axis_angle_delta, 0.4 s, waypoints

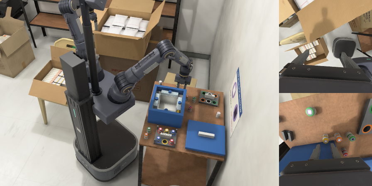R 434 -390 83, -22 -11 -97, 46 -89 0, 35. L 311 455 292, 0 0 -100, 0 -100 0, 110. Base. Camera -754 -1111 1436, 51 48 -72, 71 -71 2

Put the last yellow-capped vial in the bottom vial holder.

right position: 0.1 -0.2 -4.4
left position: 0.0 0.0 0.0
base: 0.0 0.0 0.0
